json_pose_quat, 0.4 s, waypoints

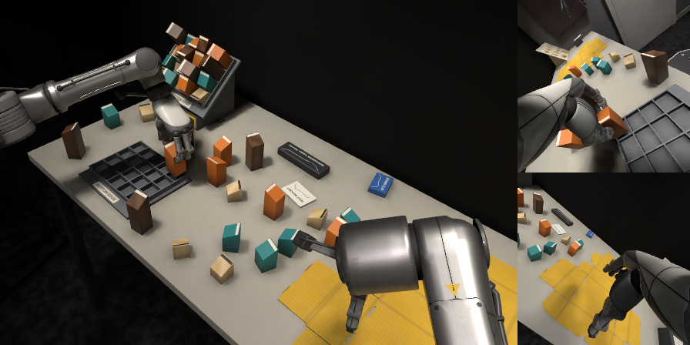R 523 -379 264, 0 0 -100, 100 0 0, 104, tips 9 -10 133, 25 112 135, 6 113 135, -11 113 131. L 721 238 100, 0 0 -100, 12 99 0, 32, tips 15 -27 134, 26 -75 135, 7 -75 135, -11 -46 60. Base. Camera 97 -459 830, 63 43 -65, 60 -80 5
{"right": {"position": [0.523, -0.379, 0.264], "rotation": [0.001, -0.707, -0.707, 0.001], "gripper": 0.104, "thumb": [0.009, -0.010, 0.133], "index": [0.025, 0.112, 0.135], "middle": [0.006, 0.113, 0.135], "ring": [-0.011, 0.113, 0.131]}, "left": {"position": [0.721, 0.238, 0.100], "rotation": [0.000, 0.058, 0.998, -0.001], "gripper": 0.032, "thumb": [0.015, -0.027, 0.134], "index": [0.026, -0.075, 0.135], "middle": [0.007, -0.075, 0.135], "ring": [-0.011, -0.046, 0.060]}, "base": [0.000, 0.000, 0.000]}

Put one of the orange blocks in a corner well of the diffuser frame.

{"right": {"rotation": [0.000, -0.707, -0.707, 0.001], "middle": [0.007, 0.113, 0.135]}, "left": {"position": [0.717, 0.240, 0.092], "rotation": [-0.009, 0.058, 0.998, -0.003], "gripper": 0.017, "thumb": [0.018, -0.060, 0.122], "index": [0.024, -0.057, 0.130], "middle": [0.006, -0.058, 0.128]}}
